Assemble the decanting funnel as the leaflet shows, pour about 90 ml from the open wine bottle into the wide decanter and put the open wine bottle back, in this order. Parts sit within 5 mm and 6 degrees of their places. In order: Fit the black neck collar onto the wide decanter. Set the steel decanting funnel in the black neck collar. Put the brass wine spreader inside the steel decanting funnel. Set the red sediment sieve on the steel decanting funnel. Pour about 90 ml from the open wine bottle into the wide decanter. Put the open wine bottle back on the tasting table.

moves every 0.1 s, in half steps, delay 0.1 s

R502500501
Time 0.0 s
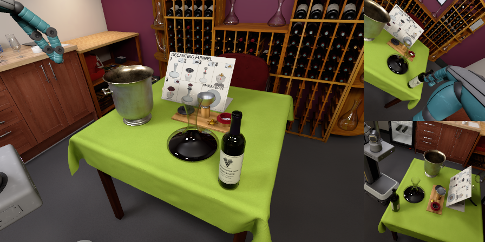C533 R444519319500600500570500571081t513490603i518589604m503590605e362513300

B503500500
B512500499
B524500497
B536501495
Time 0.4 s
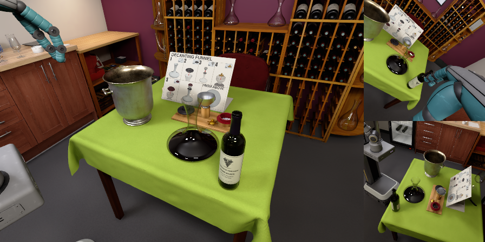C533 R446519321500600500570500571081t513490603i518589604m503590605e363513302

B547501494
B556501494
B562500493
B566500492
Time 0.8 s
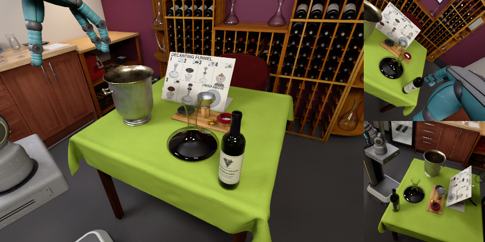C533 R460519334500600500571500570081t513490603i518589604m503590605e375513314

B569501492
B569501492
B567501492
B562501492
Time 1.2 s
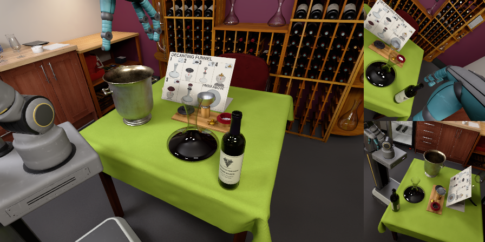C533 R480519352500600500573500568081t513490603i518589604m503590605e394513334

B555501493
B545500495
B535500496
B523500497
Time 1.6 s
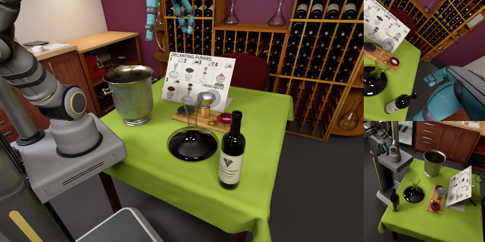C533 R495519365500600500574500567081t513490603i518589604m503590605e410513349

B511500499
hold
hold
hold
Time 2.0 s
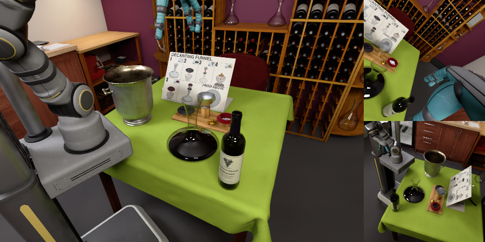C533 R498519367500600500574500567081t513490603i518589604m503590605e414513353

R503500504
hold
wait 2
Rt500498499i500503498m500501499
Rt500491496i500510495m500507497
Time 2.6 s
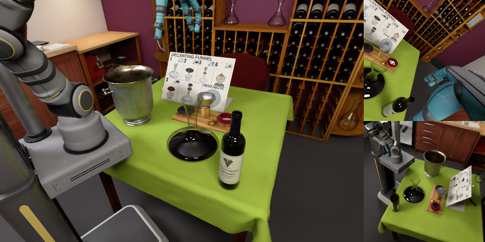C533 R498519367500600500574500567081t513490603i518589604m503590605e414513353

Rt500485491i500515491m500513492
Rt499483488i500518487m500515490
Rt498487490m500515489
Rt498492493i500508493m500510492
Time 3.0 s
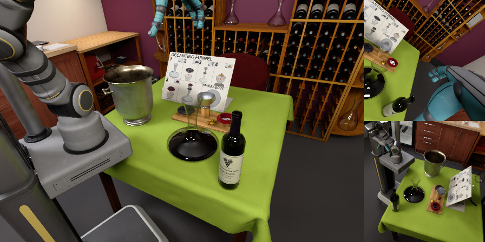C533 R498519367500600500574500567081t512474594i518605594m503603597e414513353

Rt500496496
hold
Rt502501501i500498502m500498502
R501504507497500501500t501507506i500492506m500491507
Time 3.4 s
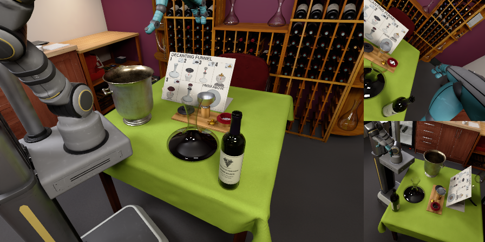C533 R498519367500600500574500567081t512469589i518610590m503610591e414513353

R501512516495500502500t501512509i500488509m500488509
R503524532492498503500t500511508i500488509m500488509
R504538548487498505500i500489508m500488508
R505554571481496507500t500504503i500488507m500488506
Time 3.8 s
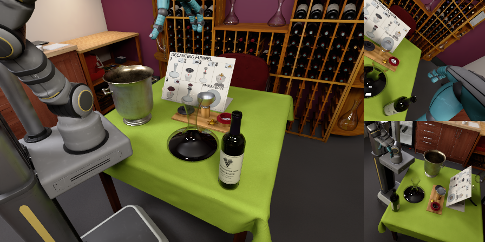C533 R498521370499600497574503567081t513479598i518599599m503598601e413513354

R505568588477494507500t500504502i500485505m500487503
R504578601474492508500t500505502i500485503m500487501
R506584606475490506500t500506503m500489500
R505586608476490504500t500507503i500495500m500494500
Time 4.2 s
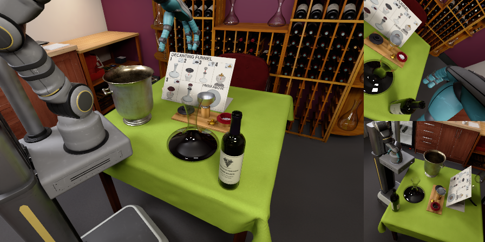C533 R498533384495598483571515569081t513485601i518581605m503583605e412510358

R505586608477488502500t500509503i500496500m500495500
R502586609478486501500t500511502
R502586609478484499500t500509501
R502588609481482498500t500507500i500499500
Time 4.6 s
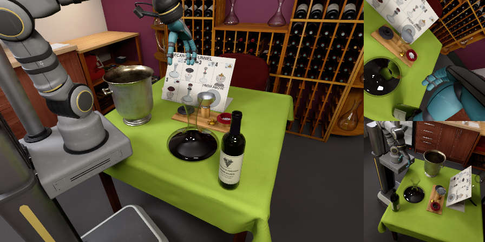C533 R499547402495595469566526570068t513496604i518577605m503577605e414507366

R503586607483480499500t500506500
R501586606484480497500t500507501i500495500m500497500
R501586606486480496500t500502500i500499500m500499500
R501588606491480496500
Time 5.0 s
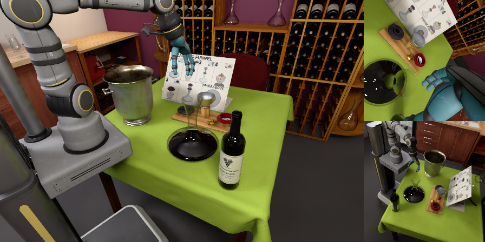C533 R499562419500591459558534574059t513503605i518574605m503575605e418503377

R502586605494478495500i500502500
R502586605497480496500
R502586605502480496500
R504586605505482498500
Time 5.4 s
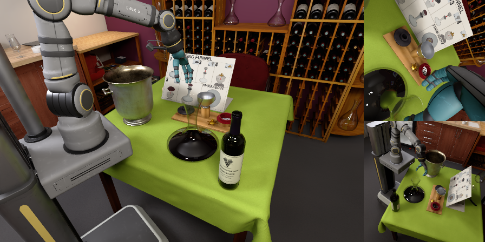C533 R499577437507589455550536579060t513503604i518575605m503575605e421503394

R504584605510482498500
R505584604513486500500
R505582604517488501500
R505582604521490503500
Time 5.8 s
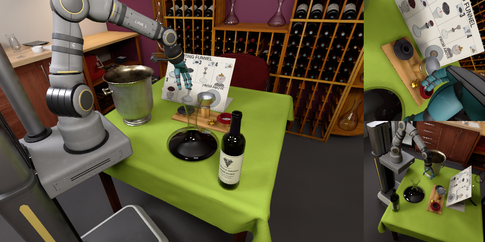C533 R499591455512591460542532585060t513503604i518575605m503575605e424507411

R506580606525492503500
R506578606529494505500e545544554
R506576606532498508500
R506572605535500510500
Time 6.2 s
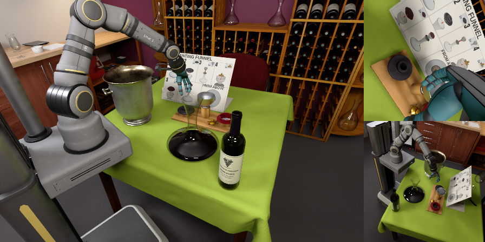C533 R499606473511595472538522590060t513503604i518575605m503575605e430514422

R506568600536504512500
R507560589534506512500
R507550576531506510500
R505534555525504507500
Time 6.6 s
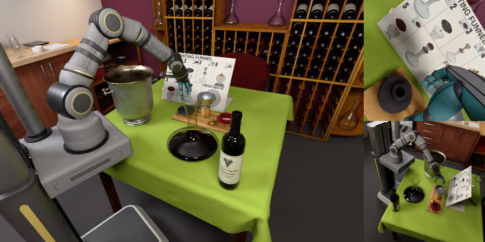C533 R500618489503599490539508592060t513503604i518575605m503575605e440522428

R505520537517504506500
R504508520512502503500
hold
hold
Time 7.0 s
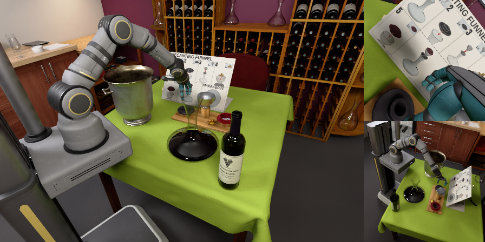C533 R500622496500600499541501591060t513503604i518575605m503575605e446527429

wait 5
R503498499
hold
hold
hold
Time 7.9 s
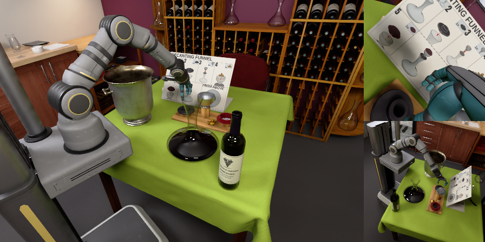C533 R500622496500600500540500591060t513503604i518575605m503575605e447527428

R501506498
R501516498
R500534496
R500550496
R500562496
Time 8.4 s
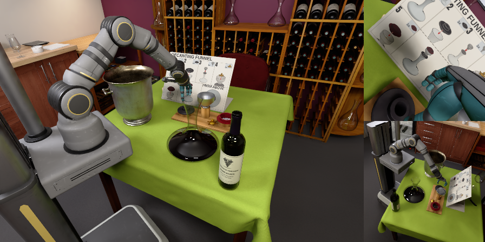C533 R500624496500600500540500591060t513503604i518575605m503575605e449528428

R500566496
R500556496
R502544496
R501528498
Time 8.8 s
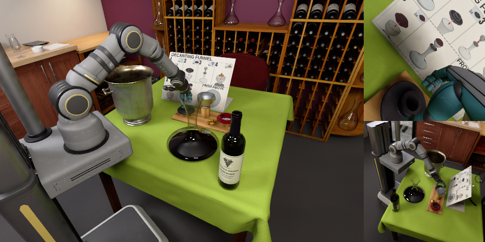C533 R500635495500600500540500592060t513503604i518575605m503575605e455534427

R501518498
hold
hold
hold
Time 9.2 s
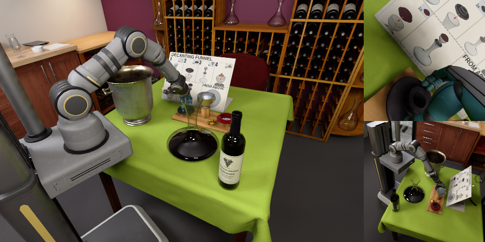C533 R500639495500600500540500591060t513503604i518575605m503575605e458536426

Rt500504500i500497500m500497500
Rt500510500i500491500m500492500
Rt500513500i500487500m500488500
Rt500504500i500498500m500499500
Rt501515498i500491499m500496499
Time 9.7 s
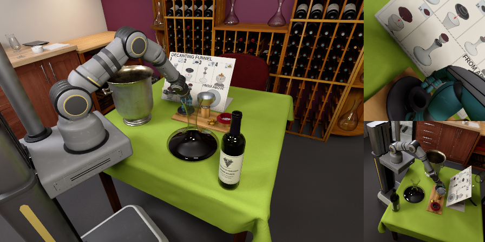C533 R500639495500600500540500591045t513510604i518568605m503569605e458536426

Rt500498500i500499500m500497500
Rt500507500i500494500m500496500
Rt501519496i499485497m500494499
Rt503534489i499478494m500490497
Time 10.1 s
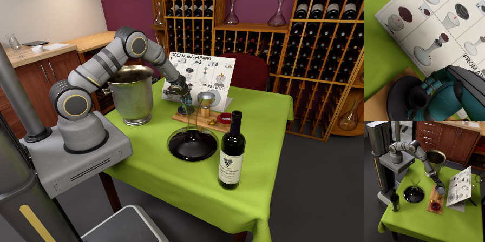C533 R500639495500600500540500591040t513513604i518566605m503565605e458536426

Rt503533488i499477493
Rt504534488i499475493m500488497
Rt503531489i500476493
Rt503527492i500479495m501490498
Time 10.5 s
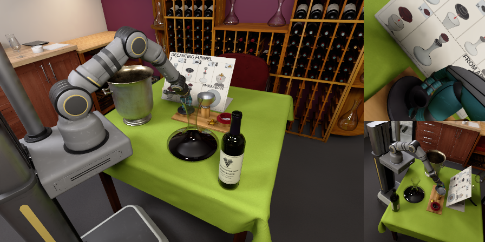C533 R500639495500600500540500591035t513516604i517565605m503563604e458536426

Rt502522495i500483497m501493499
Rt501515497i499488498m501495499
Rt501511498i499490498m500497499
Rt501508499i499492499m500498500
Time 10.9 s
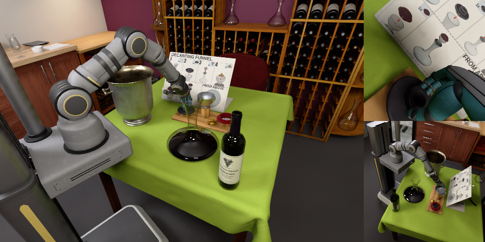C533 R500639495500600500540500591036t513515605i518564605m503563605e458536426

R500496500t501506499i499495499m500499500
R500492500t501509499i500493499m500498500
R500480500t501515497i500490498m500496499
R501464498500502500500t502522495i500485497m500493498
R500442500500504500500t502523494i499484497
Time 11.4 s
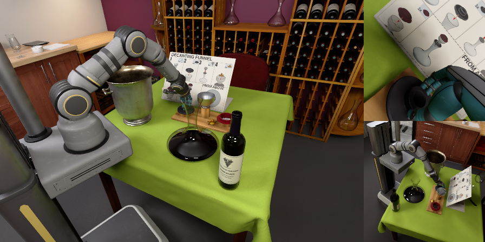C533 R500638495500600500540500591037t513514605i518564605m503563605e457536427

R500420500500506500500t502523494m501493498
R501400498499510502500
R501386494499514502500t502521495
R501376487500520500500t502519496i499485497m500494499e415442502
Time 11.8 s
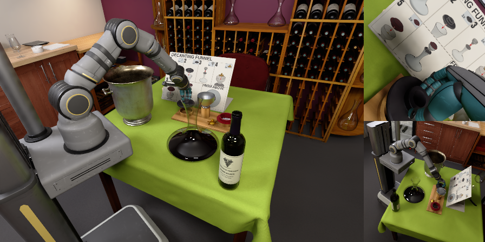C533 R500626495500600500543500590036t513515604i518564606m503563605e450528428

R502370477500524500500t501517496i499487497m500495499
R503370464500526500500t501515497i500488498
R503370451500528500500t501513498i500490498m500496499
R506374439498528499500t501512498
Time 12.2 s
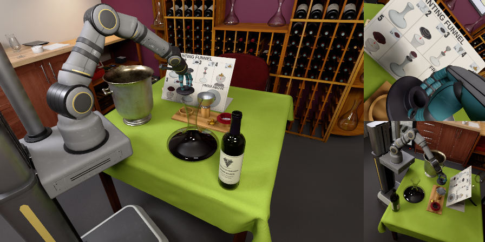C533 R500605492500600500554500584036t513515604i518564605m503563605e436518426

R507376433497528501500
R507378428497528501500t501515497
R507378428499528502500t501517497i499489498m501496499
R509384425500528500500t501519496i499487498m501495499
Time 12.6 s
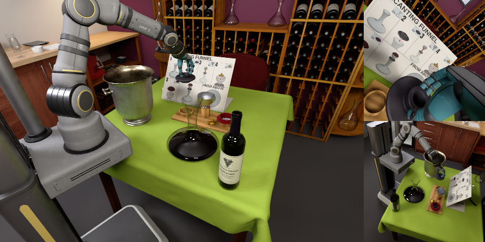C533 R501584482500600500567500574037t513514604i518564605m503563605e426510418

R509392418500526500500t501520496
R511408410498526499500
R511428397497526501500t501519496
R512452384497528501500t501517496
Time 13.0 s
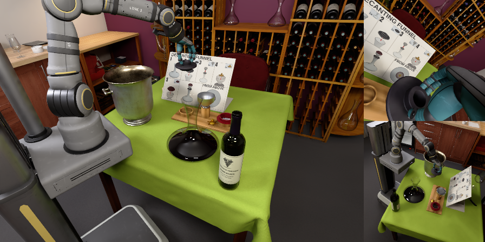C533 R502565468500600501578500563036t513515604i518564606m504563605e421505405

R513474373499528502500t501516497i500488498
R513488367498528499500t501515497m500495499
R514494365498526499500i499489498m500496499
R513496373498524499500t501514498i499489498
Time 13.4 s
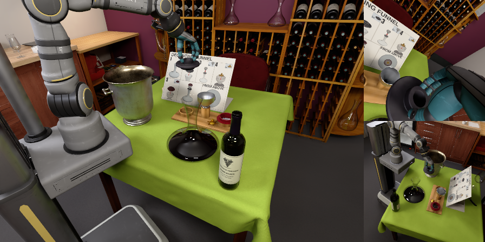C533 R504559448499600501587500550036t513515604i518564606m504563605e421503386

R511498391498520499500e485512427
R508498416498516499500
R507500442498512499500
R503500464i499490498
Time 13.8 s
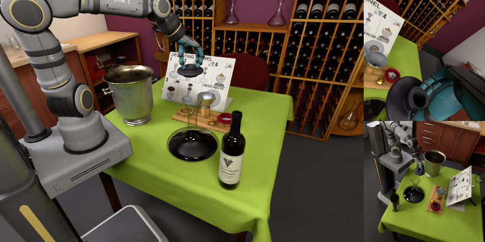C533 R506559429500600500592500538037t513514605i518564606m503563605e419505372

hold
hold
hold
hold
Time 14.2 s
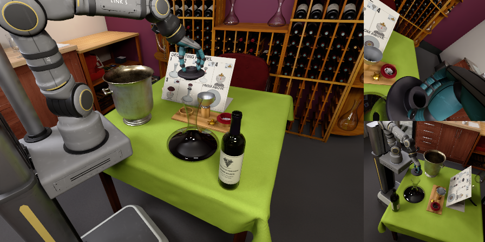C533 R506559424500600500594500535037t513514605i517564605m503563605e417505370

hold
hold
R503500504
hold
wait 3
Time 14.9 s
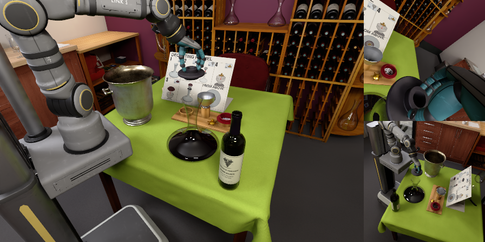C533 R507559425500600500593500536037t513514605i517564605m503563605e418505370

R501508498
R501520498
R501542498
R501562498
R502578496
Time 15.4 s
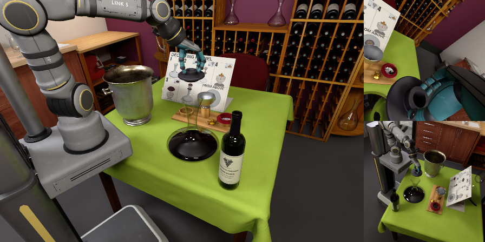C533 R506562425500600500593500536037t513514605i517564605m503563605e418505371

R502586496
R502580496
R501568498
R500550500
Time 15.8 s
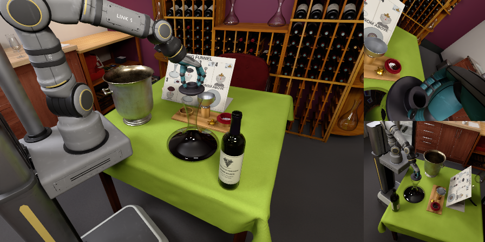C533 R507576424500600500594500535037t513514605i517564605m503563605e419504375

R500536500
R500522500
R502514501t500512498i500492499m500497499
Rt500504500i500497500m500499500
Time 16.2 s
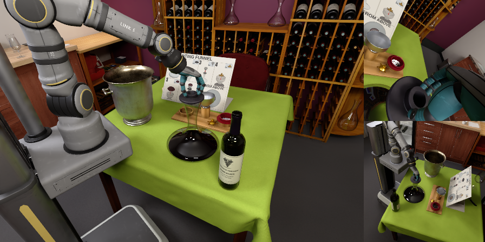C533 R506583424500600500593500536037t513514605i517564605m503563605e420503379

Rt500499500i500501500m500501500
Rt500499500i500501500m500501500
Rt500498500i500502500m500502500
Rt500498500i500502500m500503500
Rt500494500i500506500m500506500
Rt500493500i500508500m500508500
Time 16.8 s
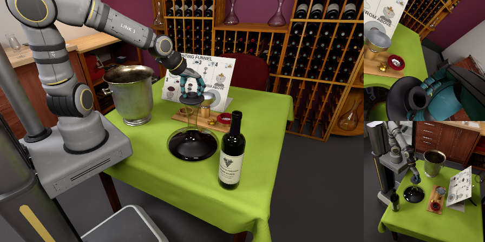C533 R506584424500600500593500535042t513512605i518567606m503565605e420503380

Ri500506500
hold
hold
hold
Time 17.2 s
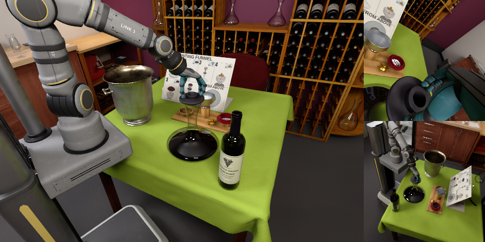C533 R506584424500600500593500536056t513505605i518574606m503573605e420503380

R500494500
R502488501498500499500
R503480508496498498500
R507476519492496498500t500496500i500504500m500505500
R511472538486492496500t500491500i500510500m500510500
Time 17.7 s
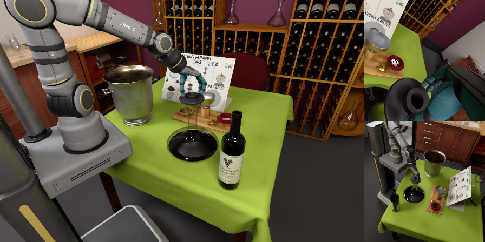C533 R507582424501600499593500536056t513505605i518574606m503573605e420503379

R517476559482488492500t500486499i500511500m500515500
R523484583476482489500t500483496i500516496m501517498
R527494603477478487500t500483493i500517492m501517494
R533504619479476488500t501483491i500519489m500518490
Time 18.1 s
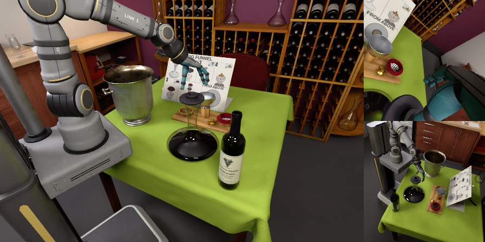C533 R509578434506599488590500543081t513489603i518589604m503590605e421503387

R535512629485474489500t499484489i500517488m500517489
R539522630494476493500t500489491
R539530630502476496500m500506495
R539534629510480502500
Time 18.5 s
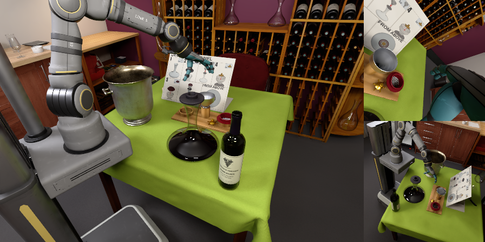C533 R515580455513597481583499555081t513472592i518607592m503608593e423506410

R537538623515482505500t500499499
R535548609520486509500
R533558590522488515500
R527564565521492516500
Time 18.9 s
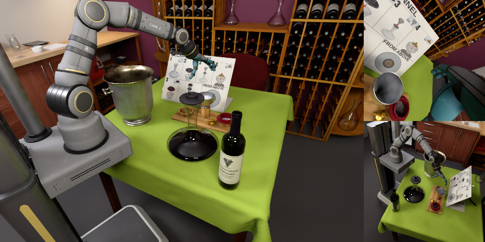C533 R521588476511599489577498563081t513470590i518608591m503609592e433515422

R519562544518496517500
R512550526513500515500
R508536512508500511500
R505520504
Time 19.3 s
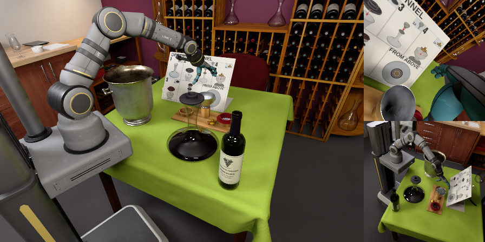C533 R524598484501600498576500565081t513470590i518608591m503609592e443522426

R503508499
hold
hold
hold
hold
